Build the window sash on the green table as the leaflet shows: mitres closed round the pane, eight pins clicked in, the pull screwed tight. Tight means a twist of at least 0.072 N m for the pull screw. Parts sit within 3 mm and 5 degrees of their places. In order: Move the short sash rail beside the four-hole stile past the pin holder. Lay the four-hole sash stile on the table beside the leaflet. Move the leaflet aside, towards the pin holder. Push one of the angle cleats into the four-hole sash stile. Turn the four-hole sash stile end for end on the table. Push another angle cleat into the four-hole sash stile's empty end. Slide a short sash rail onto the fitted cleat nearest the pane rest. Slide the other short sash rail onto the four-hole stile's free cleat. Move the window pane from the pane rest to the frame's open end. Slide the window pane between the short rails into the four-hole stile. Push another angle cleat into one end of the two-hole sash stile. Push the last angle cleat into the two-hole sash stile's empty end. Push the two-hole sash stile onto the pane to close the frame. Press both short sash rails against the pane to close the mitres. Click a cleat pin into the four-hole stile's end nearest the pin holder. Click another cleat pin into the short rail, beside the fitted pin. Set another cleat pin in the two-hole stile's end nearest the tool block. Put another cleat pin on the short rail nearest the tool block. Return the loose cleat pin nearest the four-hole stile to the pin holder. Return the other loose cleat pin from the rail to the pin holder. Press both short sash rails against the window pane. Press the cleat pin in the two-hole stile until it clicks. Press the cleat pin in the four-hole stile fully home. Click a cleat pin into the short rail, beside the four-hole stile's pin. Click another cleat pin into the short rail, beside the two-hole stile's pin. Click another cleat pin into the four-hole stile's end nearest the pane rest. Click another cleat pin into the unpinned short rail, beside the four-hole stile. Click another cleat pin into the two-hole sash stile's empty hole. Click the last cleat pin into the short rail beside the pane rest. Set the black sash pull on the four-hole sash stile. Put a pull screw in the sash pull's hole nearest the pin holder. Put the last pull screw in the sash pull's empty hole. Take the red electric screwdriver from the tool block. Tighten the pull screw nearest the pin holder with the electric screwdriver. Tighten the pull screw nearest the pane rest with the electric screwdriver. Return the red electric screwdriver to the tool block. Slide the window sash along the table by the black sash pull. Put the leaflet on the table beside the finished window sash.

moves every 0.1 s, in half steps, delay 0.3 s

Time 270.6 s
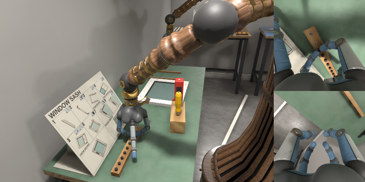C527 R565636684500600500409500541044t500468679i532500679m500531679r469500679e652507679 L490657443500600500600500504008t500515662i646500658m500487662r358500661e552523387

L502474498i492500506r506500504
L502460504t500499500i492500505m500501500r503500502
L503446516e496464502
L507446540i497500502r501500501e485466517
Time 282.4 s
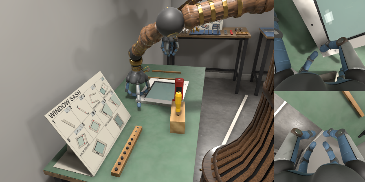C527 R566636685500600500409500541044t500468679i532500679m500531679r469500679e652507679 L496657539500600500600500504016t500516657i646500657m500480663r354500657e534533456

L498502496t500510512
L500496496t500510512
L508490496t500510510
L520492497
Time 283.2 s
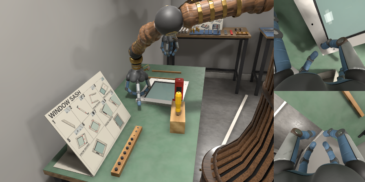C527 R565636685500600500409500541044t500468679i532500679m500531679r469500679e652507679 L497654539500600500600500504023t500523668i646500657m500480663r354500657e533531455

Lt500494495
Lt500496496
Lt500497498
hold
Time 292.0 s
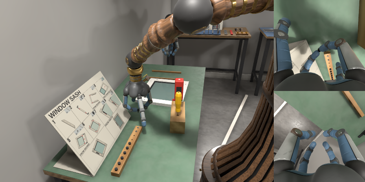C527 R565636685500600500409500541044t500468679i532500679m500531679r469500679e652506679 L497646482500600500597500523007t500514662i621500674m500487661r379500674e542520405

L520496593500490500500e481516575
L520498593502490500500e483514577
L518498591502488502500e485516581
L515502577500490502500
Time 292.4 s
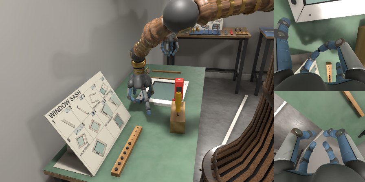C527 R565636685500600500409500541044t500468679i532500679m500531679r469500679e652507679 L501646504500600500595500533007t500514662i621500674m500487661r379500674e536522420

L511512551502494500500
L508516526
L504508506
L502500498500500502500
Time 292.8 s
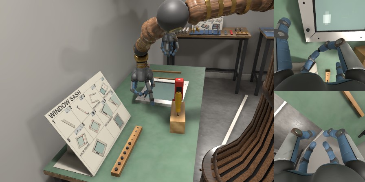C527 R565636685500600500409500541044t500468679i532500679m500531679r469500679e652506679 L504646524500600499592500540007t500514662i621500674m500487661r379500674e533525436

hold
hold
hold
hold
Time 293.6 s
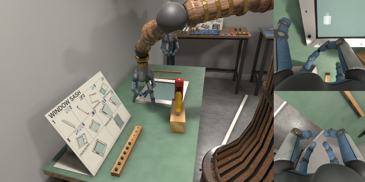C527 R565636685500600500409500541044t500468679i532500679m500531679r469500679e652506679 L505648527500600500591500541007t500514662i621500674m500487661r379500674e533527439

hold
L502498498
hold
R502498496t500498500i502500500m500502500r497500500 L500498496
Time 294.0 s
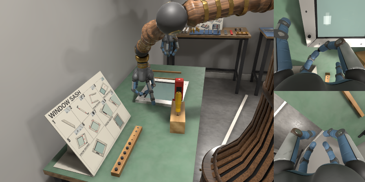C527 R565636685500600500409500541044t500468679i532500679m500531679r469500679e652506679 L505648527500600500591500541008t500513662i621500674m501486662r379500675e533527439

R495498482500492500500t500493500i508500500m500508500r492500500 L495502488500512500500
R486500465500480498500t500487500i513500500m500513500r487500500 L489508477500526500500m499504497
R474502441500468496500t500484500i517500500m500517500r483500500 L484514465500542500500e501508492
R465502424498458496500t500487500i514500500m500514500r486500500 L481518459500556500500e503506486
R458504410498448496500e437512484 L486520461500564500500e503508488
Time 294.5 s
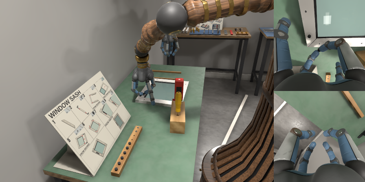C527 R565636683500600500408500539048t500466679i534500679m500534679r466500678e652507679 L504648527500600500593500538008t500513662i621500674m501486662r379500675e533527439

R454504399496442496500e427514481 L496520468500570500500e503510490
R453504393496440496500e422518475 L511516485500572500500e502506498
R453504393496438496500e422522471 L524508504500572500500e499504512
R451506393494438496500e420524467 L523494521500574500500e496494524
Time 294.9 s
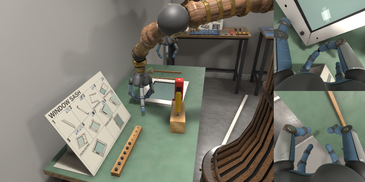C527 R557637668503600499400503508082t500449679i551500679m500551679r450500678e642508677 L501653519500600500600500498007t500513662i621500674m500486662r379500675e534528435

R451506393492440497500e417526461 L516482529500572500500e494492530
R451506393492440497500e419528457 L510476531500568500500e496494526
R451506393492438499500e419530453 L506472530500562500500e496492526
R451506391492438499500e421532449 L503476522500548500500e496490526
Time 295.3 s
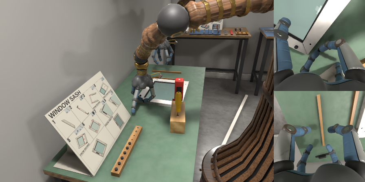C527 R546639644507600498408506461084t500448679i552500679m500552679r448500679e626511671 L504655519500600500583500444007t500513662i621500674m500486662r379500675e534527436

R451504391492440499500e420534443 L503482516500534500500
R451504393492440499500e426534441 L501490508500518500500
R453506393490440499500e426536435
R453506393488440499500e429534430 L502498498
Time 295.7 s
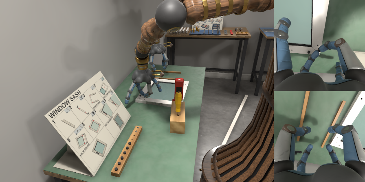C527 R535641621512599496437504423084t500448679i552500679m500552679r448500679e608516662 L505649526500600500549500413007t500513662i621500674m500486662r379500675e533524441

R453506393488440499500e429534422
R451506393488440501500e433536418
R453506395488442501500e436538414
R458504406488448501500e445534417
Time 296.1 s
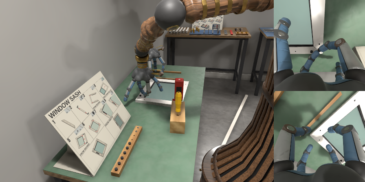C527 R524643597516599494479498402084t500448679i552500679m500552679r448500679e593523648 L505648527500600500542500409007t500513662i621500674m500486662r379500675e532523442

R465504420490456501500e457530425
R474502442492468502500e468524442
R486500461494478502500
R493500480498488502500
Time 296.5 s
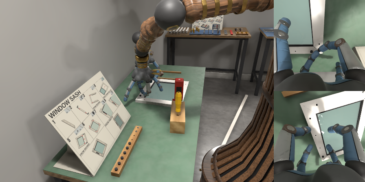C527 R514644575520598493523488403084t500448679i552500679m500552679r448500679e579529631 L505648527500600500542500409007t500513662i621500674m500486662r379500675e532523442

hold
hold
hold
hold
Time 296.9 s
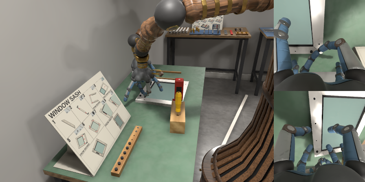C527 R509645565521597493541484410084t500448679i552500679m500552679r448500679e575532622 L505648527500600500542500409007t500513662i621500674m500486662r379500675e532523442

hold
R504498504 L504498502
hold
hold
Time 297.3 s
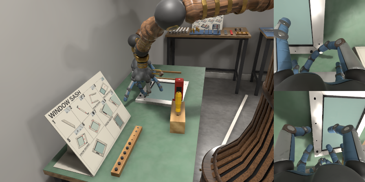C527 R509645565521598493541485410084t500448679i552500679m500552679r448500679e575532622 L505648527500600500542500409007t500513662i621500674m500486662r379500675e532523442

hold
R502514498498500500500
R502530498
R504538498
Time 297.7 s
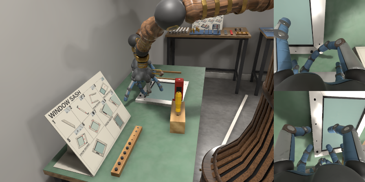C527 R509645566521598493541485410084t500448679i552500679m500552679r448500679e575532622 L505648527500600500542500409007t500513662i621500674m500486662r379500675e532523442

R504536498e493524476
R506526496e495518480
R510512495
R512504497500500500500
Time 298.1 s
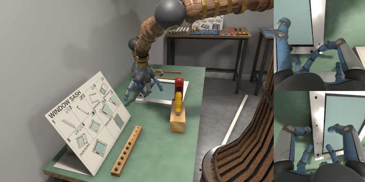C527 R509652565521597492541484410084t500448679i552500679m500552679r448500679e575537621 L505648527500600500542500409007t500513662i621500674m500486662r379500675e532523442

R512500497 Lm501505497
hold
hold
hold
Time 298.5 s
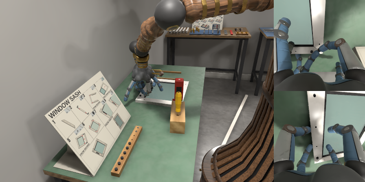C527 R511655565521597492541484410084t500448679i552500679m500552679r448500679e575538620 L505648527500600500542500409007t500513662i621500674m500486662r379500675e532523442

R506498498
Rr501500501
R506498500t500502499
hold
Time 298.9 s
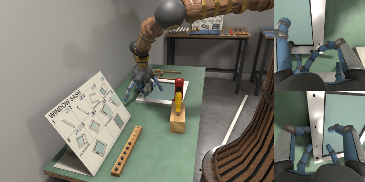C527 R511655564521597492541484410085t500448679i552500679m500552679r448500679e575538620 L505648527500600500542500409007t500513662i621500674m500487662r379500675e532523442

hold
hold
Rr502501499 L504514498502502500500
Rt500502500 L504526498504502502500
R504498498r502502499 L504526498
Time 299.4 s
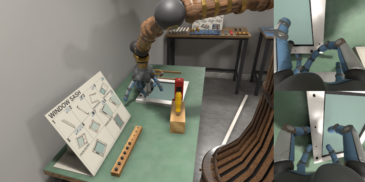C527 R512655564521597492541484410085t500448679i552500679m500552679r447499680e576538621 L505648527500600500542500409007t500513662i621500674m500487662r379500675e532523442

L504518498
L502510500
L500504500
Rt500503499 L500502502
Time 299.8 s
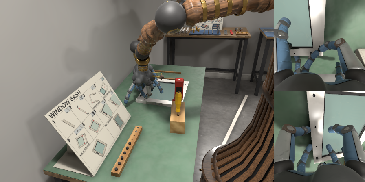C527 R512655564521597492541484410085t500448679i552500679m500552679r448499679e576538621 L505653527499600502541502409007t500513662i621500674m500487662r379500675e533527441

L500502500
L500500500
Rr502502499 L502500500
Rr503502499 L502502500
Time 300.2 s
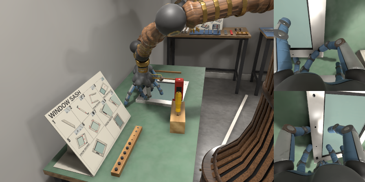C527 R512655564521597492541484410084t500448679i552500679m500552679r448500679e576538621 L505655527499600502541502409007t500513662i621500674m500487662r379500675e533528442

Rt500502500
L502502498
L504504498
Lt500498499m499504498
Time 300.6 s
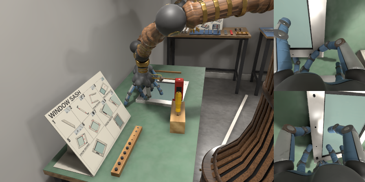C527 R512655564521597492541484410084t500448679i552500679m500552679r448500679e576538621 L505655527499600502541502409006t500513662i621500674m500487662r379500675e533529442

L502504500
hold
hold
hold
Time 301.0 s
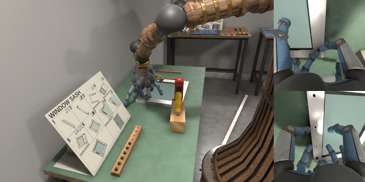C527 R512655564521597492541484410084t500448679i552500679m500552679r448500679e576538621 L505655527499600502541502409006t500513662i621500674m501488661r379500675e533529442

Lt500499499m500502499
Lt500500499m500501500
Lt500501500m500499500
Lt500502500m500498500
Lt500503500m500497500
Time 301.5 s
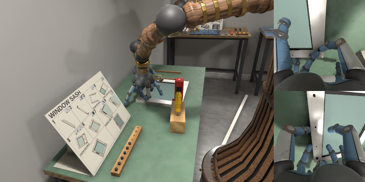C527 R512655564521597492541484410084t500448679i552500679m500552679r448500679e576538621 L505656527499600502541502409006t500514662i621500674m500488661r379500675e533529442

Lt500503500m500496500
Lt500503500m500495500
Lt500502501i506500497m500496501r494500497
Rr503501500 L504490500t500502501i514500492r485500491
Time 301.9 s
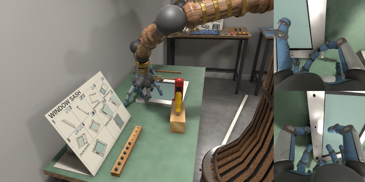C527 R512655564521597492541484410084t500448679i552500679m500552679r448500679e576538621 L505656527499600502541502409011t500516661i621500674m500486661r379500675e533529442

Rt500502499 L502474500498500500500i518500488r485500490
L502470500496500498500i516500489m500499501r488500491e497484512
L502484500i511500491r490500492
Li506500495r491500493
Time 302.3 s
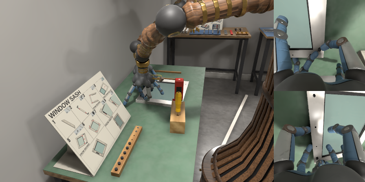C527 R512655564521597492541484410084t500448679i552500679m500552679r448500679e576538621 L505655527499600502541502409018t500519662i631500669m500481662r369500670e533529442

Li502500498r494500495
Li503500497r497500497
L500498506
L495500518i505500496r496500497
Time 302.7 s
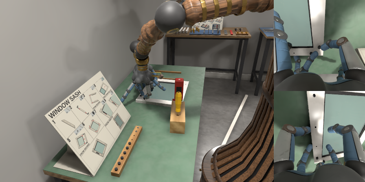C527 R512655564521597492541484410084t500448679i552500679m500552679r448500679e576538621 L505652527500600500541500409019t500519662i641500662m500481662r356500659e533526443

L493506522
Rr503502499 L497512516r496500497
L498514506
Rt500502500 L500512500
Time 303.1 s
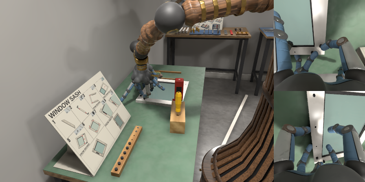C527 R512655564521597492541484410084t500448679i552500679m500552679r448500679e576538621 L504652530500600500541500409019t500519662i642500661m500481662r356500659e533527444

L502514498t500501502
L504518498t500502503
L504522498t500503505
L504524500502500502500t500505506
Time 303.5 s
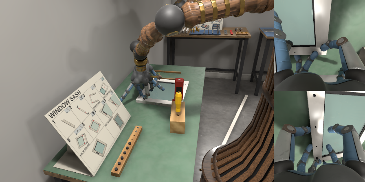C527 R512655564521597492541484410084t500448679i552500679m500552679r448500679e576538621 L503655531500600500541499409017t500518660i644500659m500481662r354500658e533529447

L502522500t500505507
Lt500506507m500498502
Lt500506508
Lt500507508
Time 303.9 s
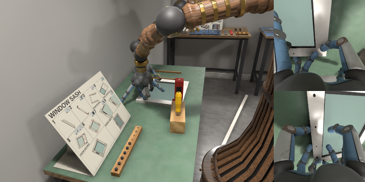C527 R512655564521597492541484410084t500448679i552500679m500552679r448500679e575538620 L503656531500600500542500409016t500517659i644500659m500482661r355500658e533531447

Lt500508509m500497503
L502514500t500508510
L502506500t500509510e500504506
L502506500t500509510m500496503e500502506
L504512498t500509509m500498502
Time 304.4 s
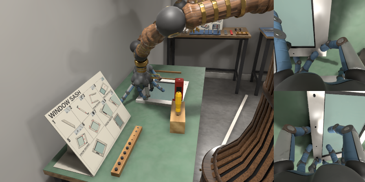C527 R512655564521597492541484410084t500448679i552500679m500552679r448500679e575539620 L503656531500600500542500409016t500517659i644500659m500482661r355500658e533531447

L504518498m500499500
L504524496t500509508
L504526496
L504526496t500510509
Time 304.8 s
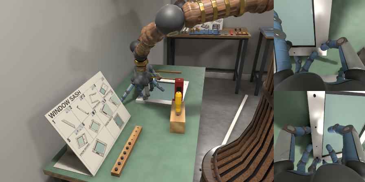C527 R512655564521597492541484410083t500449679i552500679m500552679r448500679e575538620 L503656531500600500541500409019t500519662i644500659m500480664r355500658e533530448

hold
Lt500511510
Rt500501500
L504520498t500512511m501499502
L504510498
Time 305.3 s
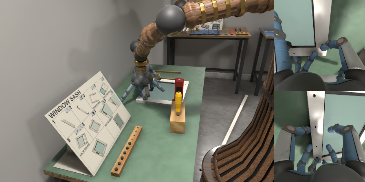C527 R512655564521597492541484410084t500449679i552500679m500552679r448500679e575539620 L503656531500600499542500409018t500518661i644500659m500480662r355500658e533530448

Rt500501499r502502500 L504500498t500513511
L506494496
Rr502501500 L506492494m500501499
Lt500509505
Lt500505503m499501499
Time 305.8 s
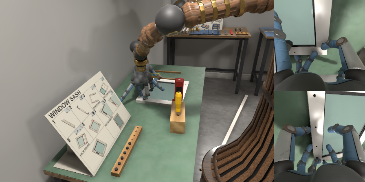C527 R512655564521597492541484410083t500449679i552500679m500552679r449501679e575539620 L503655532500600500541500409022t500521666i644500659m501479664r355500658e533530448

Lt500503501
Lt500501500
Rr501500499 Lt500500499
Rt500500501 Lt500499498
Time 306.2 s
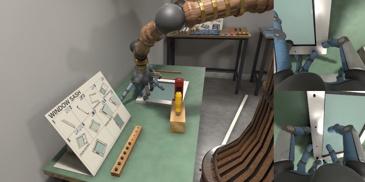C527 R512655564521597492541484410083t500449678i552500679m500552679r449500679e576538621 L503654531500600500541500409027t500526669i644500659m500480663r355500658e533529446

L506498494t500498498
L507492488t500497497
Rr501501500 L509486483t500496497
L509486481t500496497e498490494
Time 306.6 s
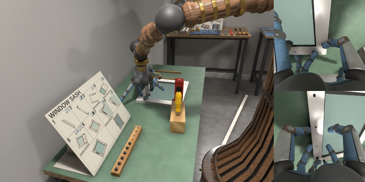C527 R512655564522597492541484410084t500448679i552500679m500552679r449500678e576538621 L503654531500600500541500409025t500525667i644500659m500480663r355500658e533529446

L507490488
hold
L504498500
Rt500501499
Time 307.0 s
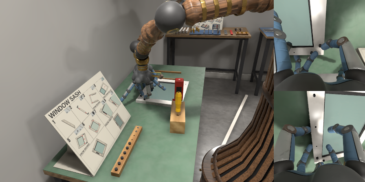C527 R512655564521597492541484410084t500448679i552500679m500552679r449500678e576538621 L505652527499600500541500409021t500521663i644500659m500480663r355500658e533526443

hold
L498500506
Rr501501501 L493504518
L493508522
L497514514
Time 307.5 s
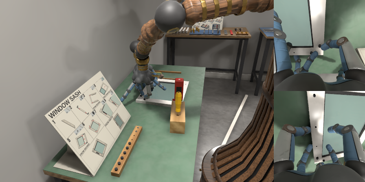C527 R512655564521597492541484410084t500448679i552500679m500552679r449500679e576538621 L505652527500600500541500409020t500520663i644500659m500480663r355500658e533526442

Rr500501500 L498516504
L502514500500500500500
L502512500
L502512500
